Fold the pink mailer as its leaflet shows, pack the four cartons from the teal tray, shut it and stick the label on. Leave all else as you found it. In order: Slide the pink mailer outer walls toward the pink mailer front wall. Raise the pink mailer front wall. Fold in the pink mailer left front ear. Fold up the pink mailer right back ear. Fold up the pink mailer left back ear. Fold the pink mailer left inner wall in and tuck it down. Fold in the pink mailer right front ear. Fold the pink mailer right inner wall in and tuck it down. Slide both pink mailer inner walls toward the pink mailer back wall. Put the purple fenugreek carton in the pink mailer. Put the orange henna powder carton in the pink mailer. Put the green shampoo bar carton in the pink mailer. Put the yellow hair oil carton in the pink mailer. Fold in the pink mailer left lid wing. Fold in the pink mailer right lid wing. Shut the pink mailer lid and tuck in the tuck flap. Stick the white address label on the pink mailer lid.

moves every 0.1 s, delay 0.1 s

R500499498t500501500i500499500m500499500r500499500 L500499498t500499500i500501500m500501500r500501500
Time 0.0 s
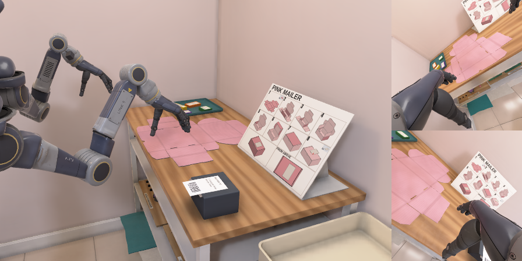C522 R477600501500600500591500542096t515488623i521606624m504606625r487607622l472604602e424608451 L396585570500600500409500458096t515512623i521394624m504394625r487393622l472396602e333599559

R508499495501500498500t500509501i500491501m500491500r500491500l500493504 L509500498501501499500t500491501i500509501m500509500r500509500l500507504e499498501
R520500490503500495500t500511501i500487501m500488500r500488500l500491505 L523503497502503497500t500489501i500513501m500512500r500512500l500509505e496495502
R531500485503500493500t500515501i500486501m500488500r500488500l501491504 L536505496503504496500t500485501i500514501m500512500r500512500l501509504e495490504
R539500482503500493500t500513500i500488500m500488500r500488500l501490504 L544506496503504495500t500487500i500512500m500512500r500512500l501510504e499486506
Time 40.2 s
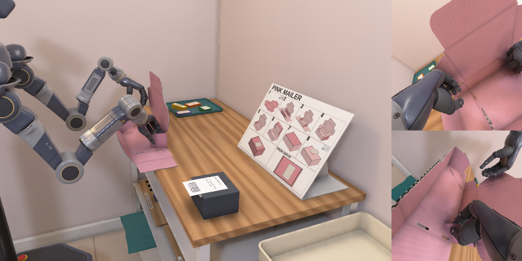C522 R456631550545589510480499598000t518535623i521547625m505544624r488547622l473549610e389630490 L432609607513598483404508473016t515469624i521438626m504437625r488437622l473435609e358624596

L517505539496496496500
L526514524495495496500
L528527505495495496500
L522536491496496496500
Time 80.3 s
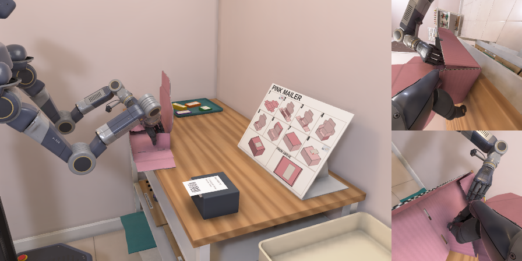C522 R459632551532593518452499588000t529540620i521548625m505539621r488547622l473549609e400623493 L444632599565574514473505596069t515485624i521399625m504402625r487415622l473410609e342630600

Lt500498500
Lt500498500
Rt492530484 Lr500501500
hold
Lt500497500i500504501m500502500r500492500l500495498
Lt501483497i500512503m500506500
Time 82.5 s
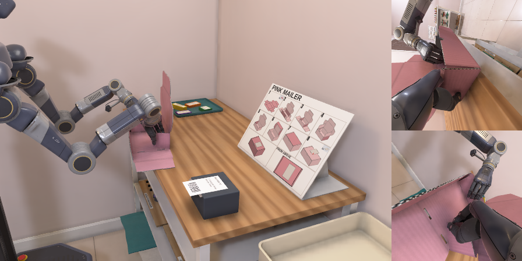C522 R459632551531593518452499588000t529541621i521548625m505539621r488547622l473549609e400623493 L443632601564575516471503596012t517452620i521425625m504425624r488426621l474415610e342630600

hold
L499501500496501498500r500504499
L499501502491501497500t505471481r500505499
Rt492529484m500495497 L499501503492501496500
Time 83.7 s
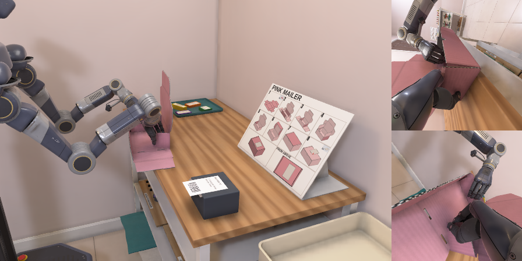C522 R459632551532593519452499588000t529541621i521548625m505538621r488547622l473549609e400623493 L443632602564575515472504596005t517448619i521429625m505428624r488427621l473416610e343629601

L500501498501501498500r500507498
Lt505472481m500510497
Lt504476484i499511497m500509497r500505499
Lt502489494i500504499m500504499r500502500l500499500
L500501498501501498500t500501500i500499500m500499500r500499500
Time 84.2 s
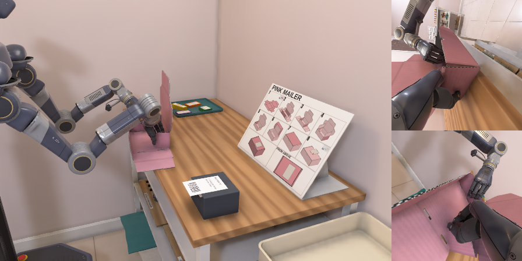C522 R459632551532593519452499588000t529541621i521548625m505538621r488547622l473549609e400623493 L443632602564575516472503596004t517448619i521430625m505429625r488428621l473416611e343629601

Lt500502500i500498500m500498500r500498500l500498499
Lt500502500i500497500m500497500r500496500l500497499
L500501499501500499500t500502500i500497500m500496500r500495500l500496499
L500501500501500499500t499522503i500490500m500489500r500490500l500491497
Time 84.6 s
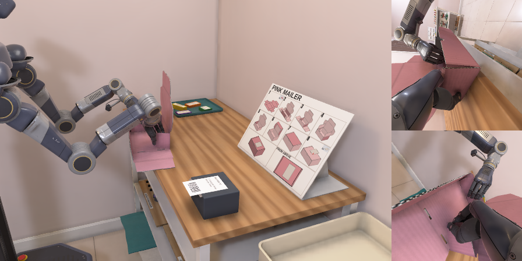C522 R459632551532593519452499588000t529541621i521548625m505538621r488547622l473549609e400623493 L443632601564575516473503596012t517452620i521425625m505425625r488425621l474416610e343629601

Lt498533503i500488500m500488500r500492500l499488496
Lt498528503i500489500m500493500r500497500l499492497
Lt499515501i500493500m499500500r500503500
Lm500505500r500505500l499501500
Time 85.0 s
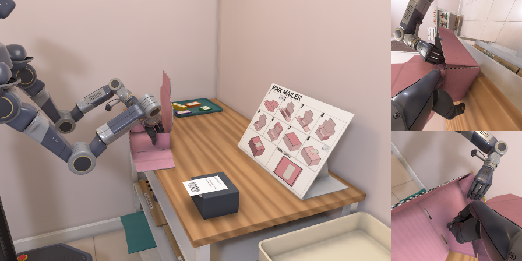C522 R459632551531593519452499588000t529541621i521548625m505538621r488547622l473549609e400623493 L443632601564575516473503596055t515483624i521411625m504415625r488418621l473405607e343629601

Li499500500m500506500l500503501
Li500505500m500506500l500504502
Li500508500m500506500l500505502
Li500509500l500506501
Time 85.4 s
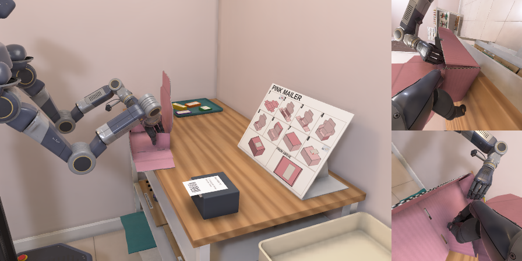C522 R459632551531593519452499588000t529541621i521548625m505538621r488547622l473549609e400623493 L443632601564575516473502596052t515484624i521415625m504419625r488421621l472409608e343629601

Li500508500m500505500l499504501
Ll499503500
Li500505500l500506500
hold
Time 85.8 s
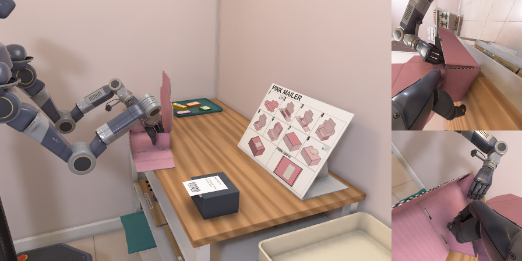C522 R459632551531593519452499588000t529541621i521548625m505538621r488547622l473549609e400623493 L443632601564575516473502596047t515484624i521421625m504422626r488422621l472415609e343629601

Ll501504500
Li500503500m499500499l500502500
L500501500t500496500i500501500m500501499r500505500l500505500
L501502499500501499500i499500500m500501500
L502502497i499500500m500500501l500505500
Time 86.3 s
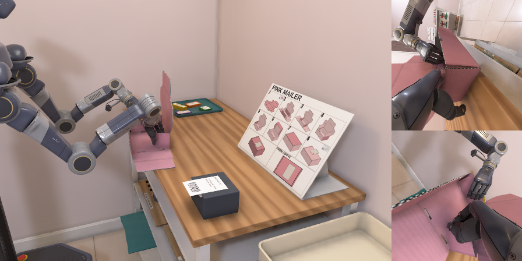C522 R459632551531593519452499588000t529541621i521548625m505538621r488547622l473549609e400623493 L443632601564575516473502596045t515482624i521422625m504423625r488424621l472422609e343629601

Rm501495496 L502502496t500496500i500499500m500499500r500504500l500505500
L502501496i501500500r500504500l500505500
L501500496t500497500r500504500l500505500
L501500497t500497500r500499500l500505500
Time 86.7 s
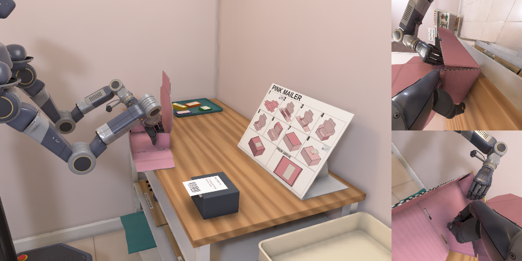C522 R459632551531593519452499588000t529541621i521548625m505538621r488547622l473549609e400623493 L444633599565575516474503596042t515478624i521421625m504422625r488428621l472428609e343629600

Lt500497500l500505500
Lt500497500l500505500
L499499500497500499500t500497500l500505500
L499499500495500499500t500497500l500505500
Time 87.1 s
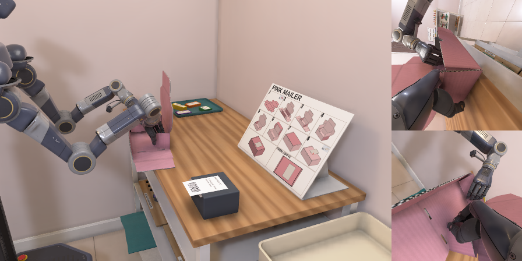C522 R459632551531593519452499588000t529541621i521548625m505538621r488547622l473549609e400623493 L445633599565574515474503596039t515475624i521421625m504422625r488427621l472434609e343630600

L499500500497500499500t500497500l500505500
Lt500497500l501500500
Lt500497500
Lt500497500
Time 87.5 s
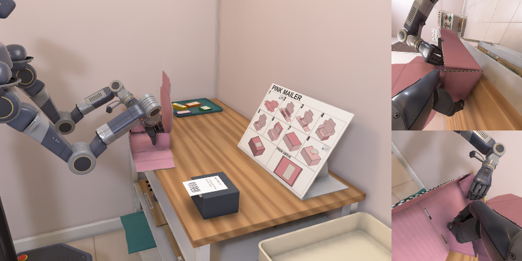C522 R459632551531593519452499588000t529541621i521548625m505538621r488547622l473549609e400623493 L445633599566574512474507596035t515471624i521420625m504422625r488427621l472435610e343630600

hold
Lt500498500
Lt499498500
L499500500497500499500
L499500501495500499500t500498500
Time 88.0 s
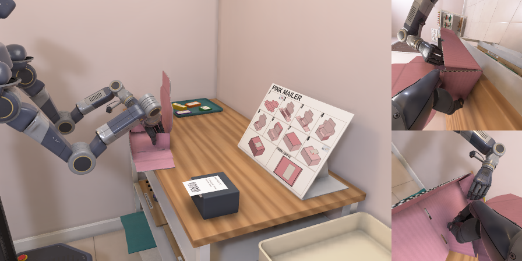C522 R459632551531593519452499588000t529541621i521548625m505538621r488547622l473549609e400623493 L445633599566574511474509596032t515468624i521420625m504422625r488427621l472435609e342630600

L499500501496500499500t500498500
Lt500498500
Lt500498500
Lt500498500
Lt500498500
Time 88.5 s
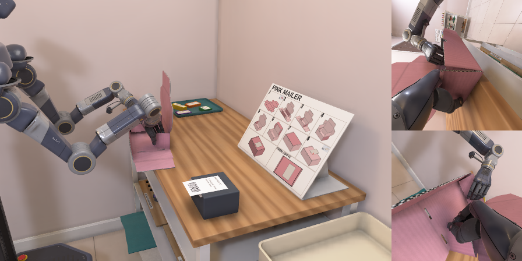C522 R459632551531593519452499588000t529541621i521548625m505538621r488547622l473549609e400623493 L444633599567574509474512596029t515465624i521420625m504422625r488427621l472434610e342630599

Lt500498500
L500499500503500500500t501491497i499507500m500503500r500501500l500490500
L500499500508500502500t503475489i499516498m500507499r500503500
L500500499507500502500t505463479i499524495m500512498r500505499
Lm500510497r500502500l500498499
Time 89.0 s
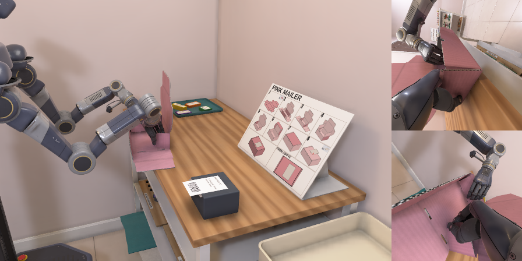C522 R459632551531593518452499588000t529541621i521548625m505538620r488547622l473549609e400623493 L445633599565575515473504596012t516456621i521430625m504428624r488429621l472425610e343630600

Lt505468481i500518495m500509498r500505499l500501500
Lt505469481l501502500
Lm501507499l501503500
Lt505468481i499514495m501507498r500504499
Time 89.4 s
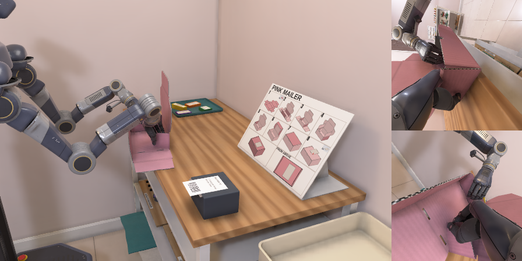C522 R459632551531593518452499588000t529541621i521548625m505537620r488547622l473549609e400623493 L445633600564575517472503596004t515453621i521435624m504433624r488432621l473426609e343630600

Li499514495l500502500
L498499498498502498500l500502500
L498499500494502497500i499515495
L498499503490502497500t506469480m500507497l500502500
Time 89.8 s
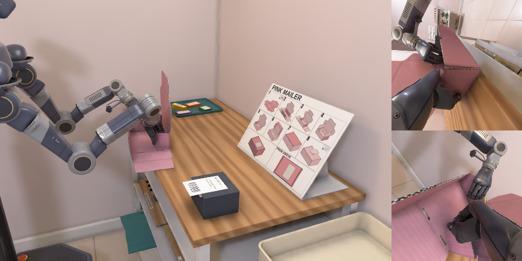C522 R459632551531593518452499588000t529541621i521548625m505537620r488547622l473549609e400623493 L445633599565575515472506596004t515453622i521435624m505433624r488432621l473429609e343630600

L498499503492502497500i499514495r500505499l500502500
hold
hold
Rt491529484i497475486m500497498 L499501500503502499500
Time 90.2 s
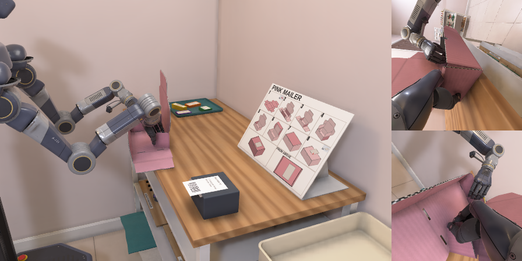C522 R459632551532593519452499588000t529541621i521548625m505537620r488547622l473549609e400623493 L444632600565575510472511595004t515453622i521435624m505433624r487431621l473429609e343630600

L499501500507502500500t506469481
L499501499505501500500t506468481i500515495m500509497l500503500
Lt506469481r501506498
L499500499500501498500i500516494
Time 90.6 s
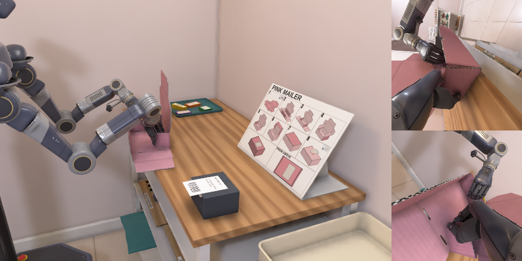C522 R459632551532593518452499588000t529541621i521548625m505538620r488547622l473549609e400623493 L444632600564576516473503596003t515452622i521434624m504433624r487432621l473431609e343629601

hold
Lt504476487i499513496m500507497r500504499
Lt501491496i500504499m500502499r500501500l500501500
L499500499501501498500t500501500i500499500m500499500r500499500l500499500
Lt500502500i500498500m500498500r500498500l500497500
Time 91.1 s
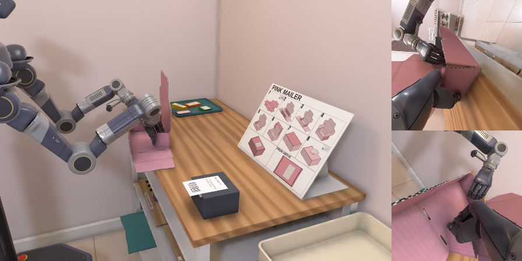C522 R459632551532593518452499588000t529541621i521548625m505538620r488547622l473549609e400623493 L444632600564575515473503596005t515453622i521434624m504432624r488432621l473431609e343629601

L499500500501500499500t500503500i500497500m500497500r500496500l500496500
Lt500503500i500497500m500496500r500495500l500495500
Lt499524501i500487500m500487500r500488500l500489500
Lt500527501i499482500m500484500r500488500l500491500
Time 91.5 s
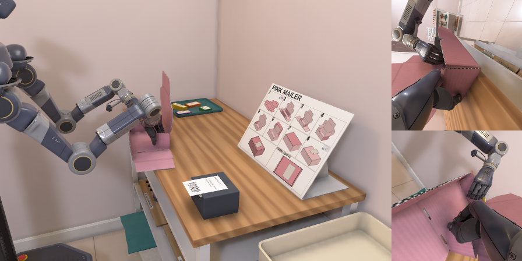C522 R459632551531593518452499588000t529541621i521548625m505538620r488547622l473549609e400623493 L444632600564575516473502596014t515457623i522428625m504428624r488427621l473426609e343629601

Lt500523502i499483500m500489501r500493500
Lt500511501i499488500m500498501r500501500l499500500
Lm500504500r500504500
Lt500501500i500503500m500505500
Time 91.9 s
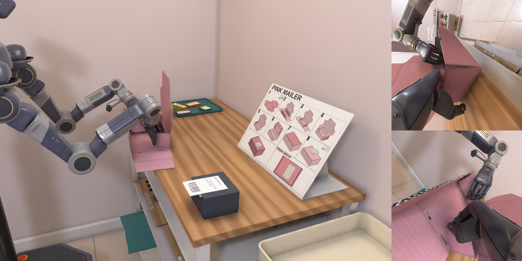C522 R459632551531593518452499588000t529541621i521548625m505538620r488547622l473549609e400623493 L444632600564575516473502596057t515483625i521408625m504415625r488419621l473419610e343629601

Li500509501m500505500
Li501511500m500505500
Li501510500
Li500508500m500504500
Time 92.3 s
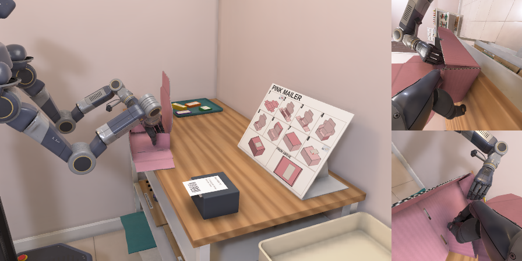C522 R459632551531593518452499588000t529541621i521548625m505538620r488547622l473549609e400623493 L444632600564575516473502596051t515484625i521416625m504419626r488421621l472419610e343629601

Li500507500
Li500506500m499500500
Lm500498500
Lm500499500
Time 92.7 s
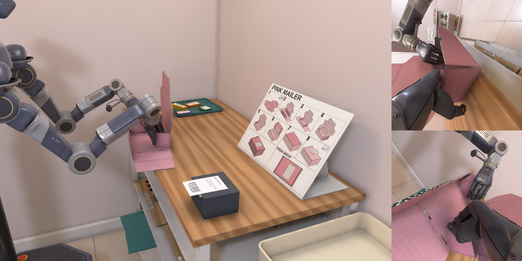C522 R459632551531593518452499588000t529541621i521548625m505538620r488547622l473549609e400623493 L444632600564575516473502596047t515484625i521422626m504421626r488421621l472419610e343629601

Li499504500m500501500
L500500500t500495500i500502500m500505500r500505500l500504500
L501501498500501499500i500501500m500505500
L501501497m500506500
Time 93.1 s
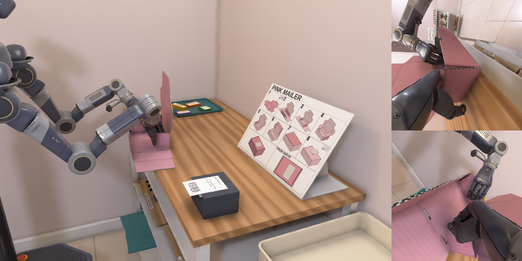C522 R459632551532593518452499588000t529541621i521548625m505538620r488547622l473549609e400623493 L444632600564575516473502596044t515482625i521423626m504423626r488424621l472422610e343629600

L501500497t500496500m500506500r500505500l500504500
L501500496t500496500m500501500l500504500
Lt500496500r500504500
L500500497t500495500r500504500l500504500
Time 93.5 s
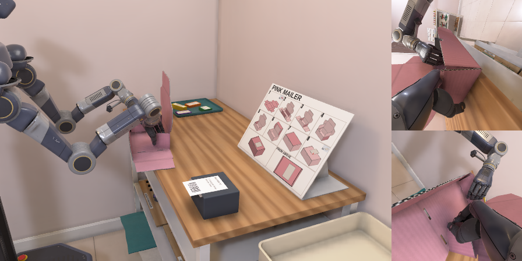C522 R459632551531593518452499588000t529541621i521548625m505538620r488547622l473549609e400623493 L445633599565574516474502597037t515477625i521423626m504427626r488429621l472426610e343629600

Lt500495500r500504500l500505500
L499499500499500500500t500495500r499500500l500505500
L499499501496500499500t500495500r500499500l500506500
L499499501495500498500t500496500l500506500
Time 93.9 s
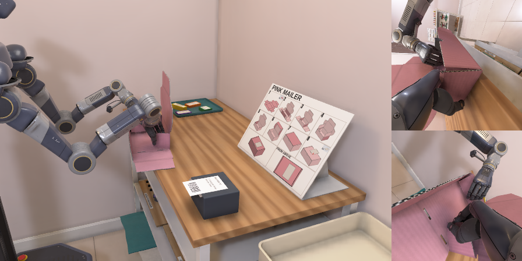C522 R459632551531593518452499588000t529541621i521548625m505538620r488547622l473549609e400623493 L445633598565574514474504597032t515471625i521423626m504426626r487430622l472432610e343630600

Lt500496500l500506500
Lt500496500l500506500
Lt500496500l500501499
Lt500496500
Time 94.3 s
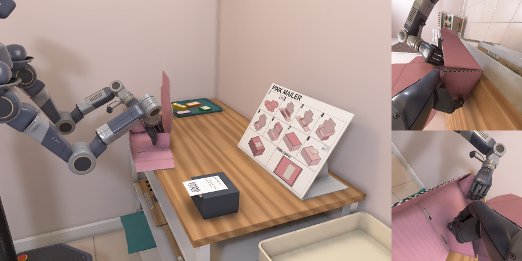C522 R459632551532593518452499588000t529541621i521548625m505538621r488547622l473549609e400623493 L445632598566574512474508596027t515466625i521423626m504426626r488430622l472437610e343630600

Lt499495500
L499500500498500500500t500495498i500504499m500502499l501492500
L499500501496500499500t502480491i499513497m500507498r500503499l501493500
L499500501495500499500t505466481i499521495m500512496r500505499
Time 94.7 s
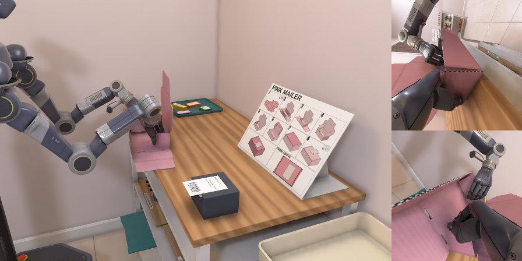C522 R459632551532593518452499588000t529541621i521548625m505538621r488547622l473549609e400623493 L445633598566574510474509596023t515463625i521424625m504426625r488430622l472433609e343630600

Lt506462477i499521494m500512496r500507498
Lt506465479i500514497r500507498l500501500
Lt506465479i500510497r500507498l500502500
Lm501506499
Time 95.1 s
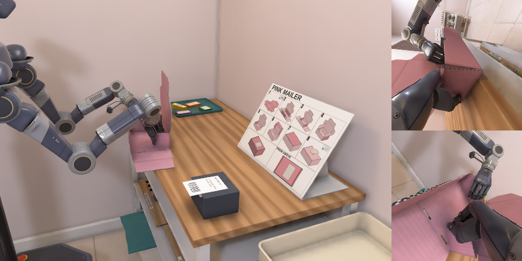C522 R459632551532593518452499588000t529541621i521548625m505538620r488547622l473549609e400623493 L445633599566575510473512595006t515457622i521437623m504435623r488434620l473430609e343630600

Lt507465479i500510497l500502500
Ll500502500
Lm500506498
L499499498502502499500r501507498l500502500
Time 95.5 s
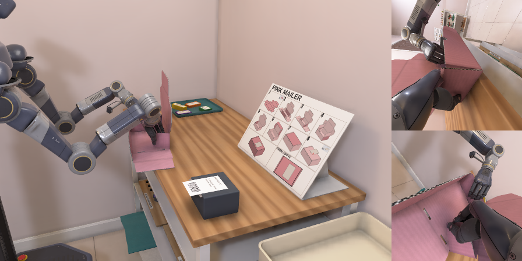C522 R459632551532593518452499588000t529541621i521548625m505538620r488547622l473549609e400623493 L445633599566575510473511595004t515456622i521438623m505436624r487434621l473431609e343630600

L498499500506502500500
L498499500505502501500
L499500500502501500500t506467480i499511496l500502500
Lt505468480
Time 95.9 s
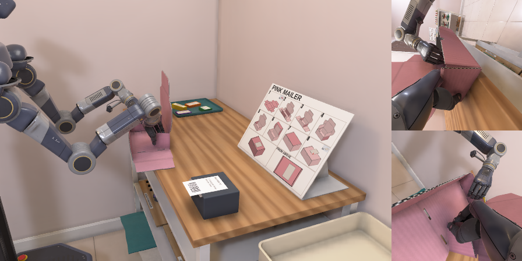C522 R459632551532593518452499588000t529541621i521548625m505538620r488547622l473549609e400623493 L445633600564575515473503596004t516454622i521436624m504435624r488434621l473433609e343629600

Ll500501500
Ll500499500
L499499501496501498500
L499499502492501497500r500507498l499500500
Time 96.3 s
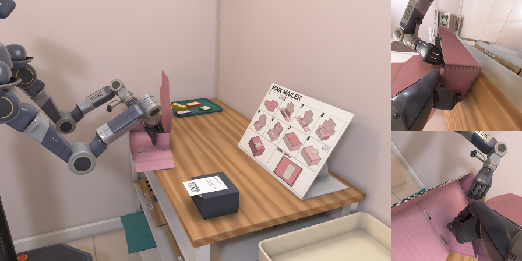C522 R459632551532593518452499588000t529541621i521548625m505538620r488547622l473549609e400623493 L445633600564575515474503596004t516454622i521436624m504435624r488435621l473433609e343629600

Rt490528484i497474485m500497498 L499500502492500497500l500502500
hold
Lt506468480
hold
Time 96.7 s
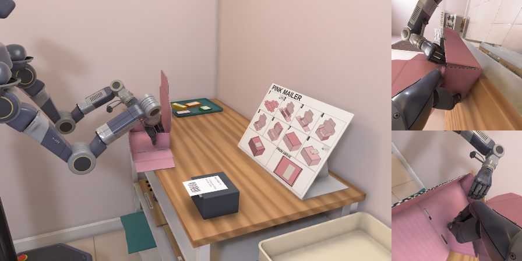C522 R459632551532593518452499588000t529541620i521548625m505538621r488547622l473549609e400623493 L444632600565575510473511596004t515455622i521437624m504435624r488434621l473432609e343630600

Lt506469481i499510497m500506498
L499501501502501498500t505475487i500506498m500504499r500507498
L499502500506501499500t504481491i500502499m500502499r500506498
L499505500507501500500t503486494i500500499m500501500l500501500
L499509499507501500500t502489495i500499500m499500500
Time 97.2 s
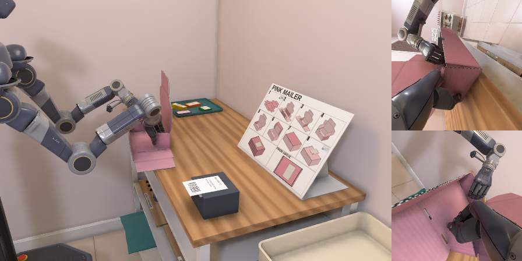C522 R459632551532593518452499588000t529541620i521548625m505539621r488547622l473549609e400623493 L445633600565575515473504596005t516455622i521435624m504434624r487434621l473433609e343629601

L499512499505501500500t502492496r501505499
L499515499t501491496i500502500m500501500r500500501
L499516500l500501500
R500500501 Lt502491497r500501500
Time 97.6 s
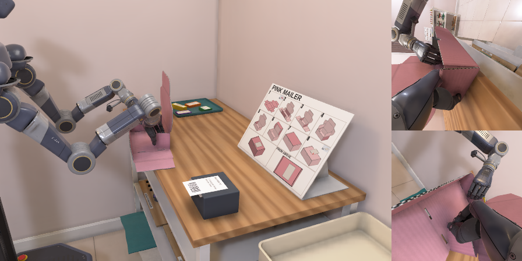C522 R459632550532593518452499588000t529541620i521548625m505539621r488547622l473549609e400623493 L444633600563575518474499596006t514455622i521434624m504434624r487434621l473433609e344629601

hold
Lt503492498
Rt494525487i497477487 Lt503491497
R499499501502503496500t495512496i499489496m500498499 Lt505480490i499508498m500505498r500503499
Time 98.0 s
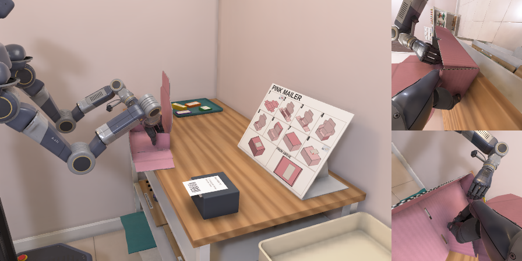C522 R459632550531593518452499588000t529541620i521548625m505539621r488547622l473549609e400623493 L444634600563576518473499596006t513455623i521434624m504434625r487434621l473434609e344629601

R498498500503506492500t500499500i500501500m500501500 Lt507467480i499516495m501509497r501505499l500501500
R497498500503507490500t499498500i500501500m500502500r500502500l500502500 Lt507466478i499517494m501509496
R497497500504507489500t499498499i500503500m500503499r500504500l500504500 Lt507466478i500517494m501510497l500502499
R497497500504507488500t498499499i500505500m500504500r500505500l499505500 Lr500506498l500502499
